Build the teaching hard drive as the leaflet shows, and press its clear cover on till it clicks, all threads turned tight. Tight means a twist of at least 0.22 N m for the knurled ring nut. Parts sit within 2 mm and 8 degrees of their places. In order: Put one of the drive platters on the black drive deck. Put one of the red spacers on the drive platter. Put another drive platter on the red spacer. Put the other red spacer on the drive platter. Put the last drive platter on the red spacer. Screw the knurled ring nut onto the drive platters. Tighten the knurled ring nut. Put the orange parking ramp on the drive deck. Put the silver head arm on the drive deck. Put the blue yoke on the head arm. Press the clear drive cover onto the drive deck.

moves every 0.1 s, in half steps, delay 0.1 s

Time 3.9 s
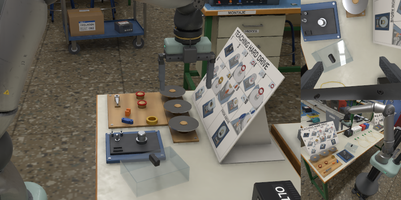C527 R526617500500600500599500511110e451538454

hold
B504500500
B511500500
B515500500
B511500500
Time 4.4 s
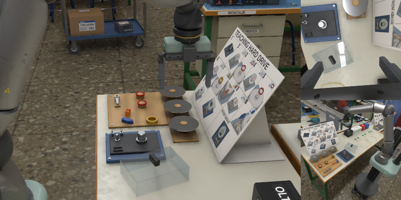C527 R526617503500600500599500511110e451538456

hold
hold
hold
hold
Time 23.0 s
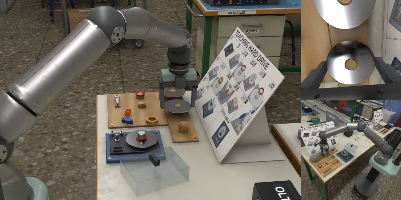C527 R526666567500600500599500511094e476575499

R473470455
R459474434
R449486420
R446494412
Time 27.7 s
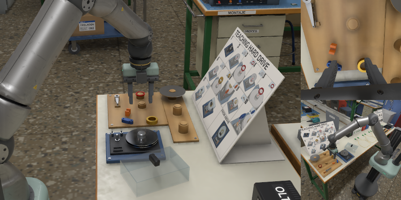C527 R496659563500600499599500511052e460556493

R498502602
R497504595
R497506586
R499512564
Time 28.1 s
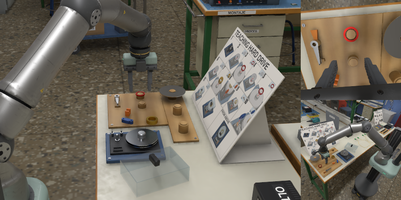C527 R495660586500600499599500511052e461570508

R499518542
R501510521
hold
hold
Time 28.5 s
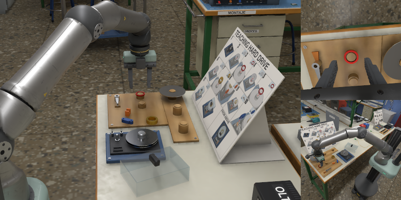C527 R494662596500600499599500511052e460579516

R500500500
R500504500
R502522501
R502538501
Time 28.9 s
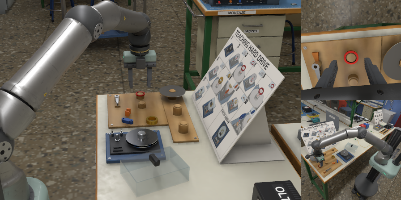C527 R494663596500600500599500511052e460579516

R500536500
R500522500
hold
R500502500
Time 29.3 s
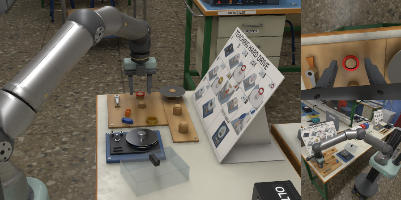C527 R495669596500600500599500511052e461582517

hold
hold
R500500500500500500476
hold
hold
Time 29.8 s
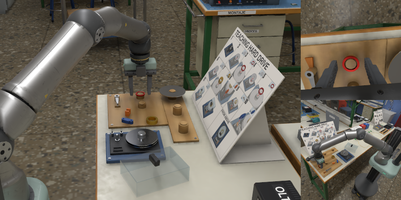C527 R494670596500600500599500511038e461582517

hold
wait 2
R500482500
R500462496
R501456476
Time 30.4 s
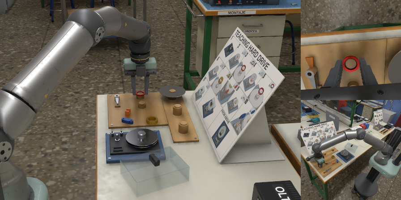C527 R495668596500600500599500511033e461582517

R502464452
R501474427
R501486409e505428433
R502494398
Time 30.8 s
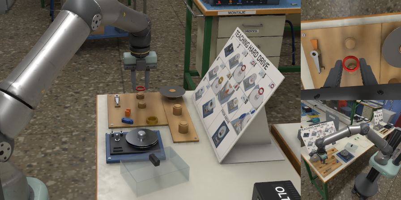C527 R495661589500600500599500511033e460570508

R503498396
R502500398
R505500397
R503500396
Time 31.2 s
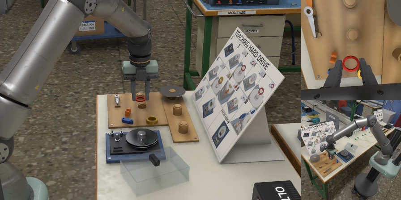C527 R496660563500600500599500511033e460556493

R502498398
R502498398
R503500396
R502502403
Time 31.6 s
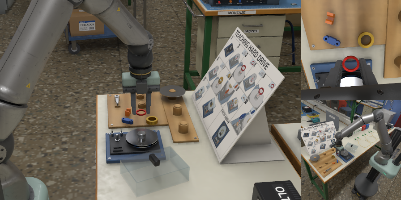C527 R496659540500600500599500511033e456546480

R503504414
R503508437
R501510458
R501508480
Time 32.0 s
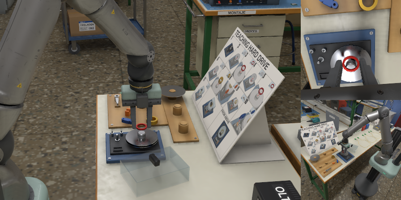C527 R497660521500600500599500511033e453541470

R501502494
hold
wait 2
R500502500
R500506500
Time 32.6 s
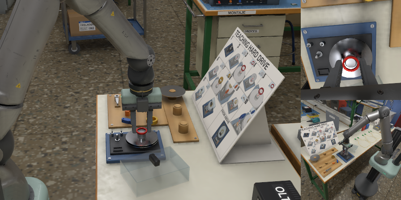C527 R497661519500600500599500511033e453541469

R500510500
R500510500
R500510500
R500512500
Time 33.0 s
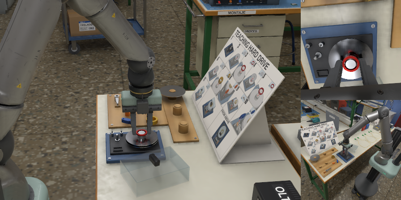C527 R497663519500600500599500511033e454541470

R500512500
R500510500
R500508500
hold
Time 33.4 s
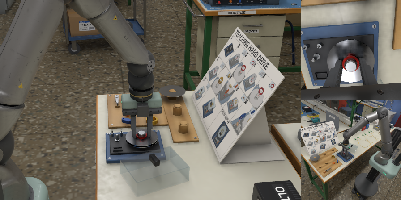C527 R497666519500600500599500511033e455542471

hold
R500502500500500500511
hold
hold
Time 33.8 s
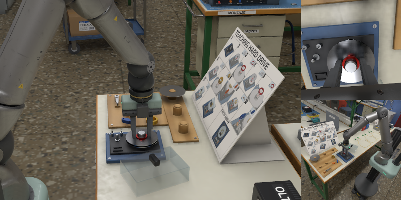C527 R497666518500600500599500511043e455542471

hold
hold
hold
R500482500
R502464505500500500540
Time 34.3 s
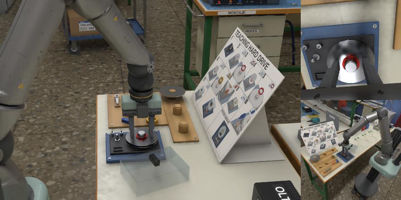C527 R497666518500600500599500511044e455543471

R508468524500500500540
R518482549502500501540e516512513
R526492576502500501526e530526529
R531496590e535534545
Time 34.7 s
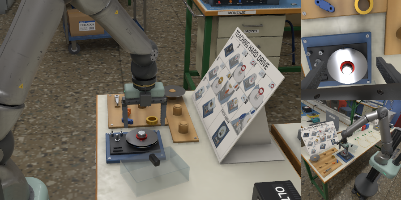C527 R500660526500600501599500511110e455542471

R532500599503500499500e536540552
R533500602
R535500603
R535502603503500499500
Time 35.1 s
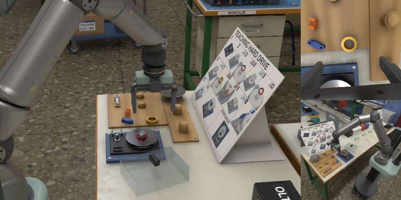C527 R507659549500600502599500511110e463551483

R536502601
R536500601503500499500
R537500604504500500500
R536500601
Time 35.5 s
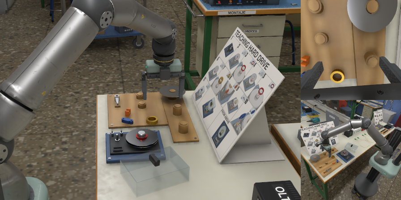C527 R514659569500600503599500511110e469566497

R533502593
R529506584503500499500
R523510565
R517514547
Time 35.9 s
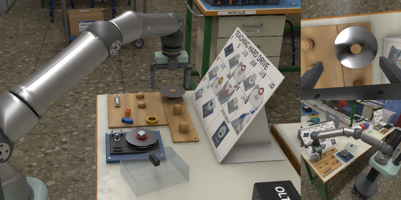C527 R522661591499600504599501511110e472589512

R510510525
R504506509
hold
hold
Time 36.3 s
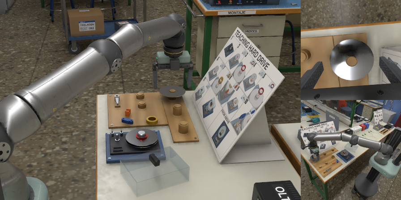C527 R523663596499600505599500511110e472603519

R502508501
R503518499
R503522499
R501516498
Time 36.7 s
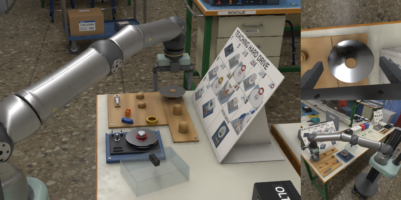C527 R523665596499600505599500511110e472604519

R500510500
hold
R500500500
hold
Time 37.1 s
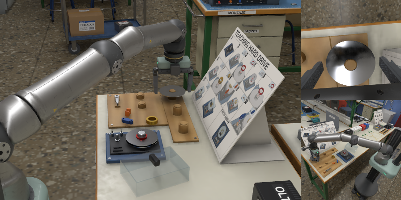C527 R524667596499600505599500511110e472604518

R500500500500500500478
R500500500
hold
hold
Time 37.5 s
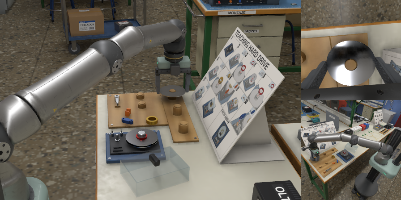C527 R524667596499600505599500511094e472604518

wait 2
R500492500
R499484497
R491474478
R485470454
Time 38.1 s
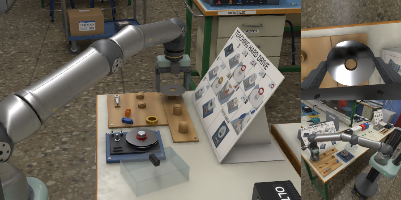C527 R523665595499600505599500511094e472603518

R477474430
R469488415
R465494401
R462498398e487410424
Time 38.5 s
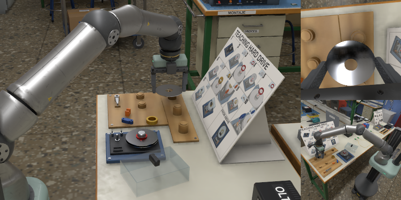C527 R520661584500600505599500511094e471577505

R463502396499500502500
R463502396
R462500398
R463502396
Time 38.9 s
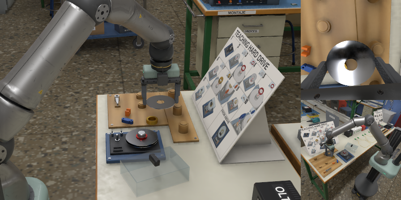C527 R511660558500600506599499511094e467558489

R465502397
R465500397
R467500402
R468504412
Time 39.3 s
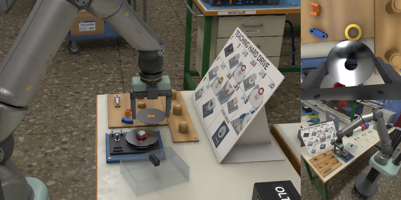C527 R503660535500600506599500511094e460546475

R475508431
R483510453
R492508476
hold
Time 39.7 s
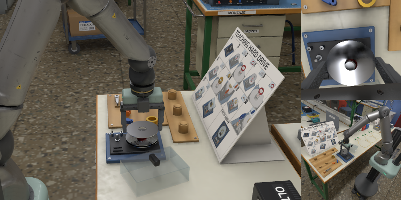C527 R497662520500600505599500511094e454541467

hold
hold
hold
R500502500
R500504500
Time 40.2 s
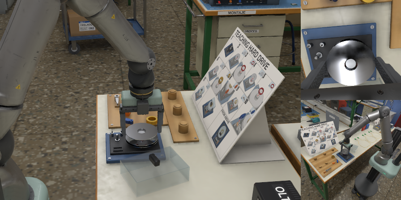C527 R497662519499600505599500511094e454541467

R500508500
R500510500
R500510500
R500510500
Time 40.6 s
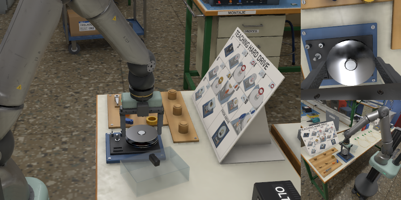C527 R497664519499600505599500511094e455541468

R500512500
R500508500
hold
hold
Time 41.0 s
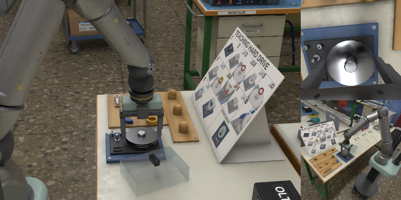C527 R497666519499600505599500511094e456542468

hold
R500502500500500500511
hold
hold
hold
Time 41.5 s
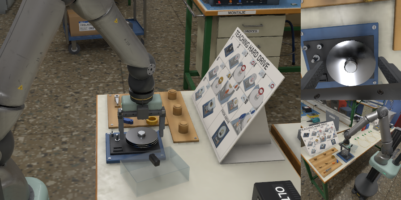C527 R497666519499600505599500511105e456542469

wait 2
R500482500
R501466503500496500460
R503470520500482500460
R509482540498464499460
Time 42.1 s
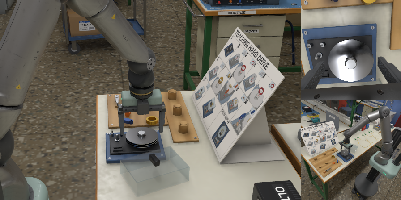C527 R497661519499600505599500514088e454541467

R513490558496446498484
R517494573496434498500
R519498582496426498500e550538530
R519500582498424499500e549542532
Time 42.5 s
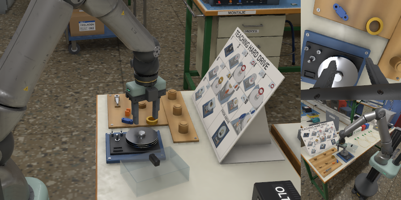C527 R500659534499600502583500555056e459545472

R518504574499430497500e541542534
R516508571499438497500
R513512554499452497500
R508516533499468497500
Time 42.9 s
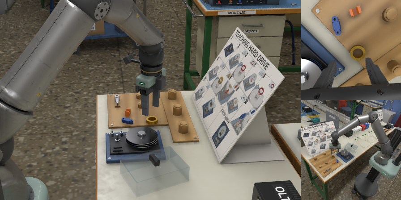C527 R504660550499600500545500589056e469554479

R503512515501484498500
R502504505
hold
hold
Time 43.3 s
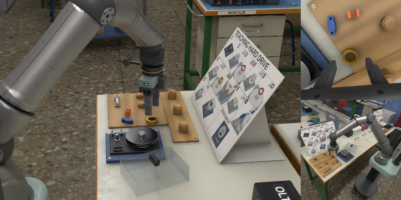C527 R505662553500600500535500594056e472558482

R499526497
R499552497
R500550500
R500532500
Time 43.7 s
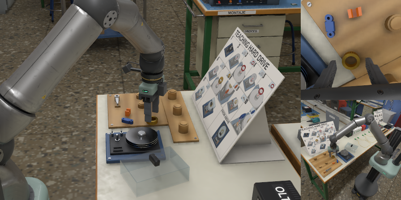C527 R505670553500600500535500594056e473560484

R498516499
R500506500
hold
hold
R500500500500500500469
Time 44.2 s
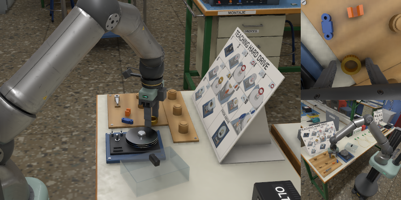C527 R505673553500600500535500594056e474562485

hold
hold
hold
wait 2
R500482500
